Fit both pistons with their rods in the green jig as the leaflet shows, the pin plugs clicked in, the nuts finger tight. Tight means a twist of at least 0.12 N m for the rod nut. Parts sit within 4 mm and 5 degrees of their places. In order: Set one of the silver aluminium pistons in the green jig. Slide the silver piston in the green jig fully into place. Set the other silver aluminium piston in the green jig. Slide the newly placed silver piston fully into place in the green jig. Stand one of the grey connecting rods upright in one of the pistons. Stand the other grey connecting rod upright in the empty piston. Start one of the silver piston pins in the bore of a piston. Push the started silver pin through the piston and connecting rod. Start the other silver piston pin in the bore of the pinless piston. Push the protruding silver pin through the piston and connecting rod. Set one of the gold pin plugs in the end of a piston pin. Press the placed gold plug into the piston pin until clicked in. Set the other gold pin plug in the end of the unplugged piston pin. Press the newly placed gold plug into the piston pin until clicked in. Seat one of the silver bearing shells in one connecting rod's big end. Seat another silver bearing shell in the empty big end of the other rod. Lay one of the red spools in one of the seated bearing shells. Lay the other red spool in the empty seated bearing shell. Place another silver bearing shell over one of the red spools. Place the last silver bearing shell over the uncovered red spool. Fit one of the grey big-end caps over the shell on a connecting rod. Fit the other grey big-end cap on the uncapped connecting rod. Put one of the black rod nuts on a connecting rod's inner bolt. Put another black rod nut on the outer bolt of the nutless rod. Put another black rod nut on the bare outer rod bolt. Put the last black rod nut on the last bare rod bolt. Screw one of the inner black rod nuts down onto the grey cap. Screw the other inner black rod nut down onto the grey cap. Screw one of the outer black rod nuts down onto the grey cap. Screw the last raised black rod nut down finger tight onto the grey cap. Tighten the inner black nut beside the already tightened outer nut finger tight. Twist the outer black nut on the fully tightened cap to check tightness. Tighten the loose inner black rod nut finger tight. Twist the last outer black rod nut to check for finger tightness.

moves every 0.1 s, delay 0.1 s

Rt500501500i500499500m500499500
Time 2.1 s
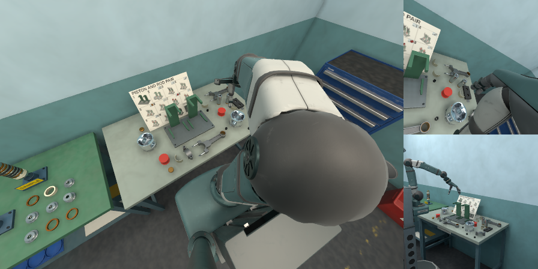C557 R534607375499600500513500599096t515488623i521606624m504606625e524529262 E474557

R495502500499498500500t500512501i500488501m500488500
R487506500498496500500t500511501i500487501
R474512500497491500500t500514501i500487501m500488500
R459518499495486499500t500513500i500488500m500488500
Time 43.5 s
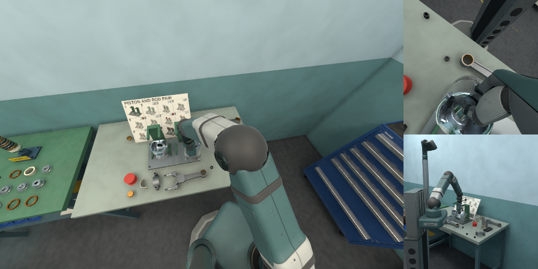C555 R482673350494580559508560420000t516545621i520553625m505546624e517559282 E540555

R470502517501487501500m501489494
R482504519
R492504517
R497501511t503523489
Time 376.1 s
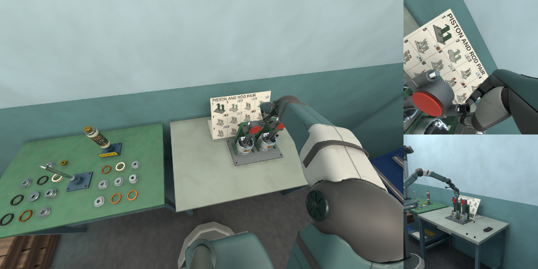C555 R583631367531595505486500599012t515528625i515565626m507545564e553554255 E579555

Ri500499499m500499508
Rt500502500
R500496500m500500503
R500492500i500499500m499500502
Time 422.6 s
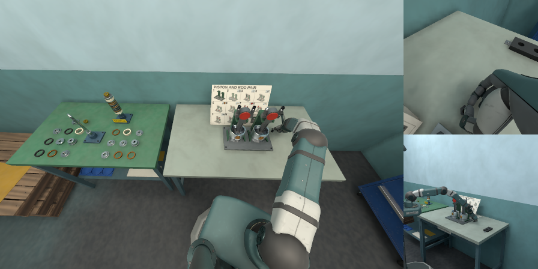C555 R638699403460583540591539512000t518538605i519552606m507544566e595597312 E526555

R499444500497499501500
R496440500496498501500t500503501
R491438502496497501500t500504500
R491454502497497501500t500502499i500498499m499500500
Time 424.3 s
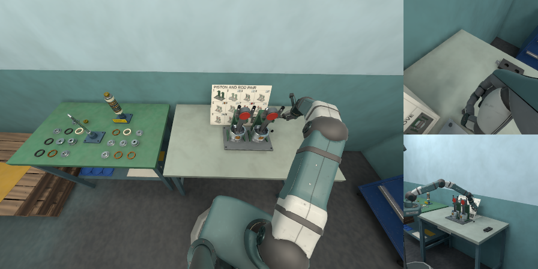C555 R635670404457584533590541513000t518539606i519551608m507544568e591580308 E526555

R506499490509505497500i500499499
R509499481516508494500
R511502476522509491500
R508507475525507488500
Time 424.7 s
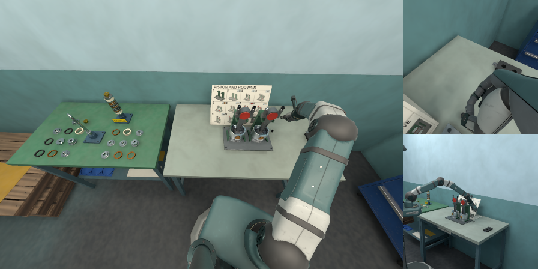C555 R638670399465579550593534512000t518539606i519551607m507544568e591570303 E526555

R503511479525504487500
R497511486520501488500
R496510492513500491500
R497506497507500495500
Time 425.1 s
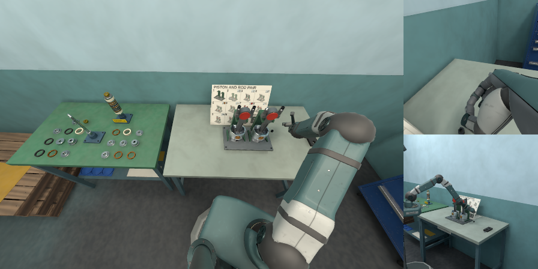C555 R639673393480565573598513515000t518540606i519551607m507544568e592569302 E526555

hold
hold
hold
hold
hold
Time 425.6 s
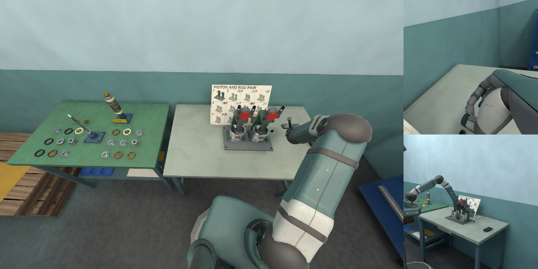C555 R639674392482562576598510515000t518540606i519551607m507544568e592570302 E526555

R501501501
hold
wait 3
Rt500498503i499504506
Rt500485514i496521517m500500502
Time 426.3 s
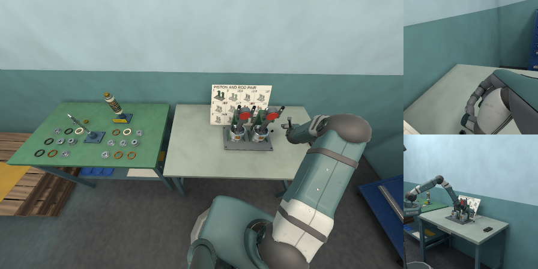C555 R639674393482562576598510515000t518539607i519552609m507544568e592570302 E526555

Rt498466519i494542518
Rt498455513i496545509m500500502
Rt499466505i500530500m500500505
Rt500482499i502516496
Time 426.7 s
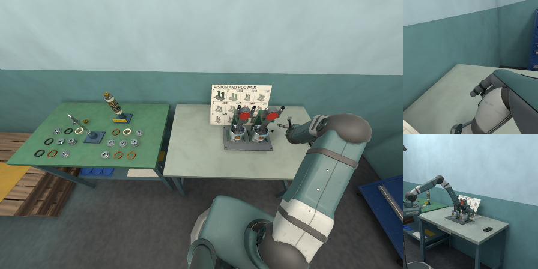C555 R639674393482562576598510515060t516497625i514599625m507543571e592570302 E526555

Rt499491498
Ri501503499
hold
hold
R500506498501500500500t500505501i499493501
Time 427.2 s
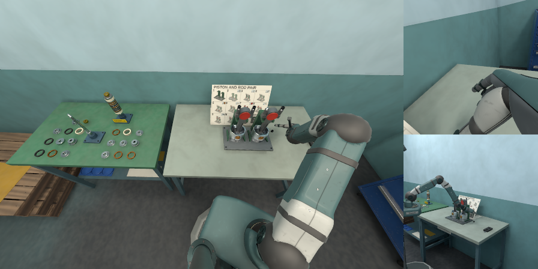C555 R639674393482562576598510515070t515488623i516603625m507544574e592570302 E526555

R500513497503501499500t500511501i499487501
R501524495506501497500t500514501i500489500
R501532494508501496500t500513500i500494499
R501538492509502496500t500512500i500493499
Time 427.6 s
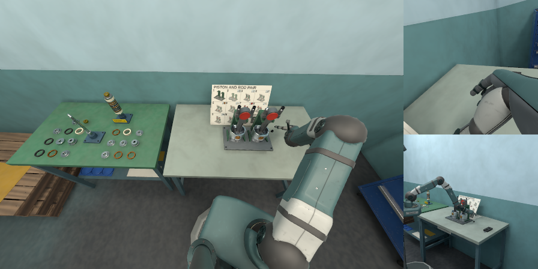C555 R639681391484559579599507515052t515500624i515590626m507544574e595578305 E526555

R501537492509502497500t500512500i500489500
R501529494507501497500t500513500i500489500
R501520496505501498500t500511500i500488500
R501509498t500509500i500490500
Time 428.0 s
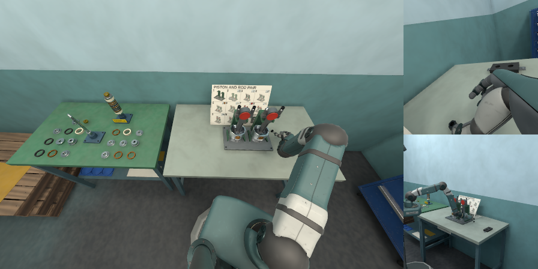C555 R639694389488550585599501513032t515515624i515579626m507544574e598590309 E526555

Rt500507500i500494500
Rt500502500i500496500
Rt500499500i500499500
Rt501502499i501494499m500500499
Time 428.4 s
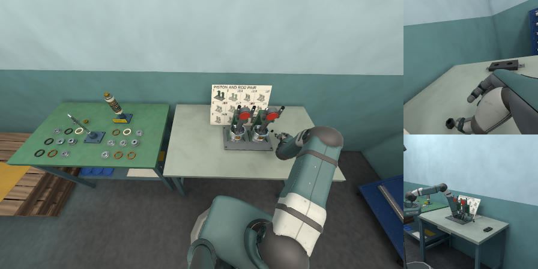C555 R640695389489549586599500513021t515521624i515571626m507544574e598591309 E526555

Rt501500500i500499500m499500500
R498496498498500501500t500504499i500496499m500500499
R495488495494499503500t500501500i500502500m500500501
R490477490487498505500i500502500
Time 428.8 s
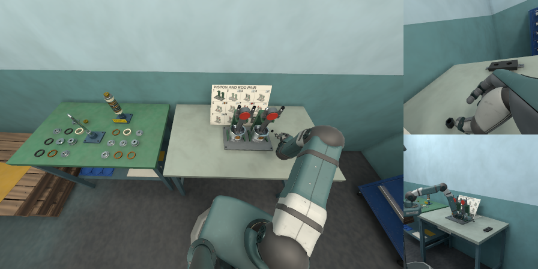C555 R639694388487552585599503513017t515524624i515568625m506543574e597588308 E526555

R484466486481497508500
R482464485479496509500
R485470487483497508500
R491482491489498505500
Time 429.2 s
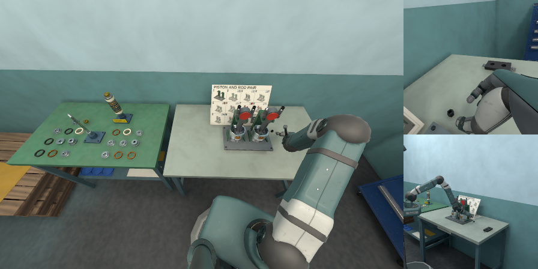C555 R632681382478569569597517515019t515523624i515570625m506544575e592567301 E526555

R496492497
R498498500498499501500
hold
R500500500
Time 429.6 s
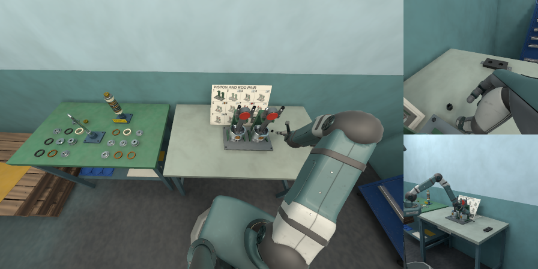C555 R631679380476572565597520515019t515523624i515570625m506544575e590564299 E526555

Rt500499501i500502501
Rt499492502i499510502
Rt500482502i499523501
Rt500470499i500525499
Rt501476498i501524496
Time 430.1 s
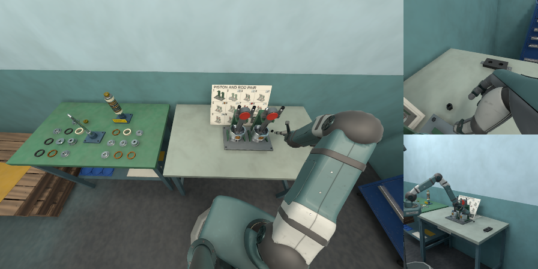C555 R631680380476572565597520515046t515506626i515591627m506544575e590564299 E526555

Rt501484498i501514497
Rt500491498i500508498
hold
hold
hold
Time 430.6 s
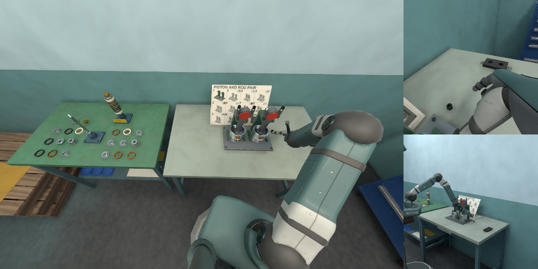C555 R631680380476572565597519515072t515488623i515606624m506544575e590564299 E526555

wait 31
R502497502502500499500
R504494504505501498500
R505492504506501498500
R504492504506501498500
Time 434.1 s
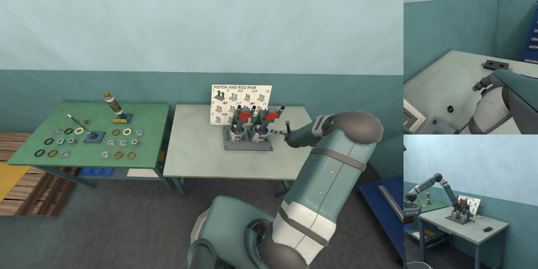C555 R632678382477570568597517515072t515488623i515606624m506544575e590565299 E526555

R503494503504501498500
hold
hold
hold
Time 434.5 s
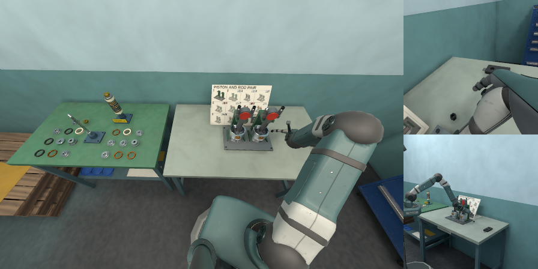C555 R633676383479567571598515515072t515488623i515606624m506544575e590565299 E526555

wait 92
R503503505497500502500t500509501i500484501
R507508512494500504500t500511501i500482498
R513517522488500508500t500513501i500484495
R515524528482499510500t500511497i501486483
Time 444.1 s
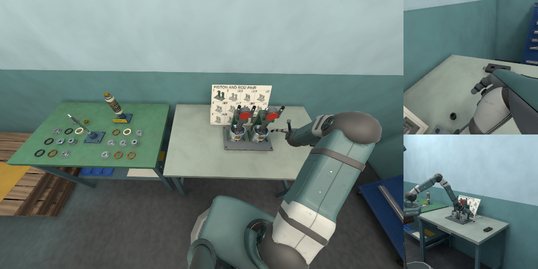C555 R635678386477570567597519514054t515497624i515589623m506544575e592568301 E526555

R511529530479496510500t500511490i501489485
R505531527479493509500t500513483i501490490
R500526520483493507500t500510485i501491497
R499518513489495504500t501511491i501490500
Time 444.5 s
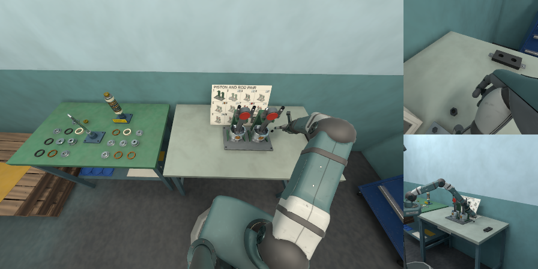C555 R638691397462582543592536512031t516513612i516575608m506544575e595586309 E526555

R499508506t501511497i501495500
R500502502499499500500t501510499i500496500
Rt500499499m500500499
R501500499500500500500t500498499i501496499m500500497
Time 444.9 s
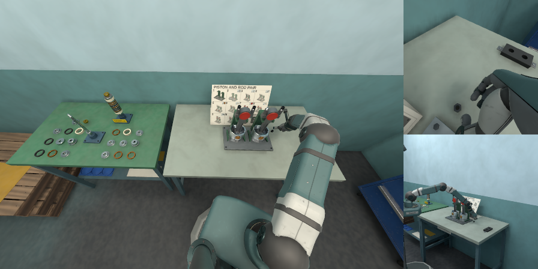C555 R637694399459584537591539513016t517525607i517567608m506544575e595590310 E526555

Rt500501500i500499500m500500499
Rt500502500m500500501
Rt501504500
R500501501t500501500i500499500
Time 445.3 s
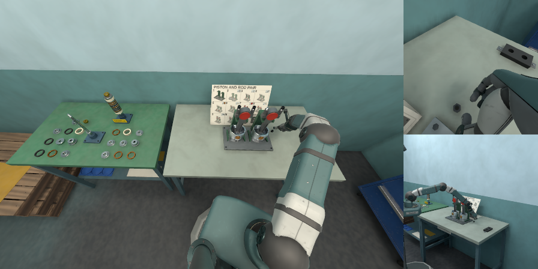C555 R637694399459584537591539513015t517524606i517565608m506543574e595590310 E526555

R499508505t500502499i500497499m500500499
R498516509t500501500i500499500m499500500
R498524512500499500500t500503499i500498499m500500498
R498528512t501502500i500502500m500500501
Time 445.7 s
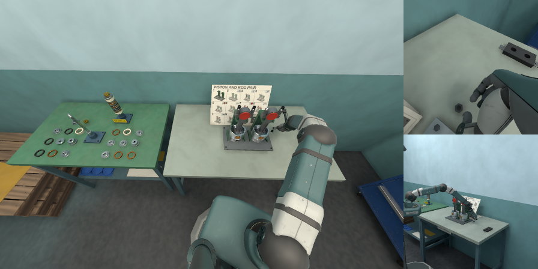C555 R637698401459583536591539513012t517527606i518564607m506543574e595597312 E526555

R498526508
R499521503t500500501m500500501
R500512501
hold
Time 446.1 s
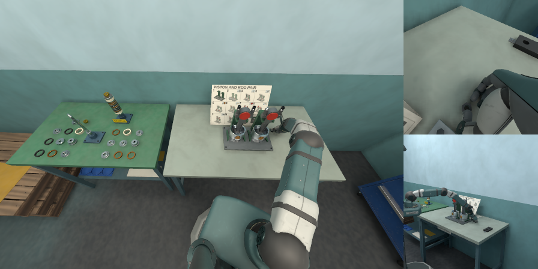C555 R637708404459583536591539514010t518528606i518564607m506543574e595605314 E526555

R499504500500500500500t500505500i500497501
R498504500
Ri500497502
Rt500503500i500496501
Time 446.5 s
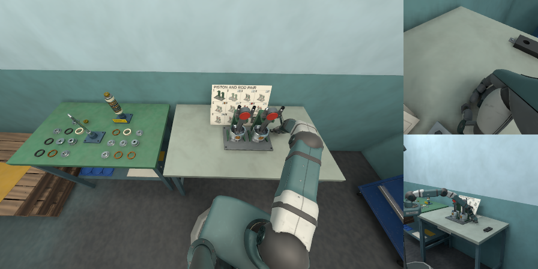C555 R637708404459583537591538514005t518532606i518561607m506543574e595605314 E526555

Ri500496501
Rt500499500i500495500
Ri500499499
Rt500501499i501498498m500500499
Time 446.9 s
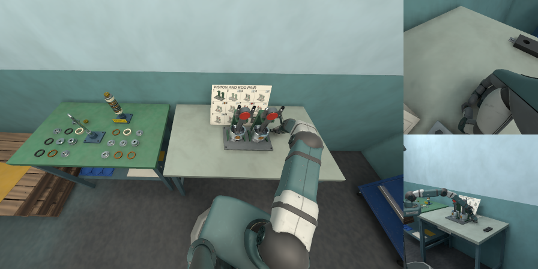C555 R637708404459583537591539514003t518532606i518557608m506543574e595605314 E526555

Rt500503499m500500497
Rt499504499i500497499
Rm500500497
Rm500500497
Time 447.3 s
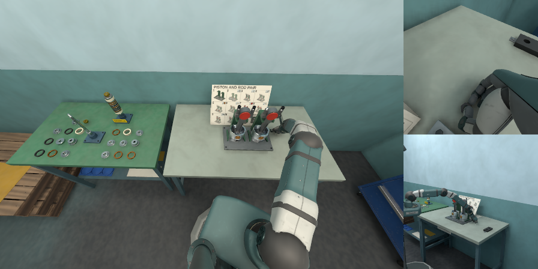C555 R637708404459583537591539514000t519535604i519556606m506543572e595606314 E526555

Rt500502500i500498500m500500497
Rt500503500i500498500m500500497
Rt500502500m500500497
R499499500t500501500i500499500m500500499
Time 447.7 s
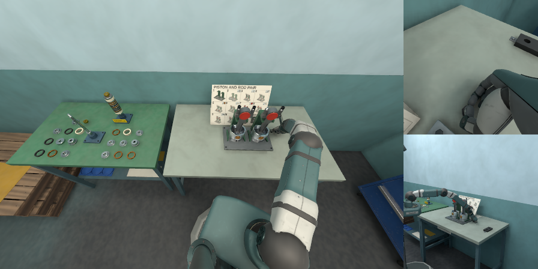C555 R637708404459583537591539514000t518537605i519553606m507543568e595606314 E526555

R499496500t500499500i500500499m500500502
R499492500t500497500i500503500m500500502
R500488500i499506500m500500502
R500483500t500498501i499506501m500500502
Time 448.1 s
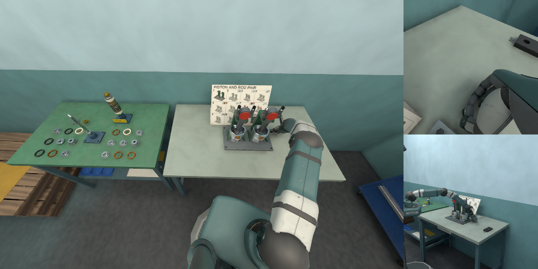C555 R636706404459583537591539514000t518535605i519554606m507543569e595603313 E526555

R500476500m500499503
R500472500t500499501i500503501m500499503
R500474500m500500502
R500483500i500501501m500501502
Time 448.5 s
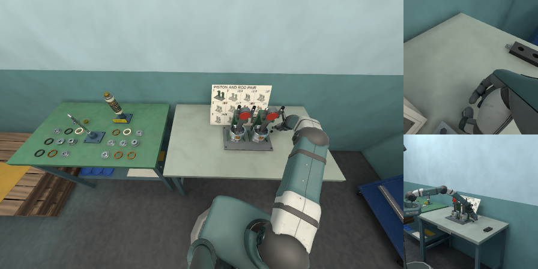C555 R636697404459583537591539514002t518534606i518560607m507542572e594595312 E526555

Rm500501502
hold
R500500500
hold
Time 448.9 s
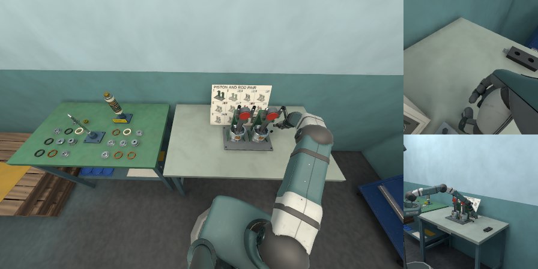C555 R636694404459583537591539514003t518534606i518561608m507543574e594594312 E526555

hold
R501492500498499500500
R502482499496498501500
R502466500494497502500
R499454501493495502500
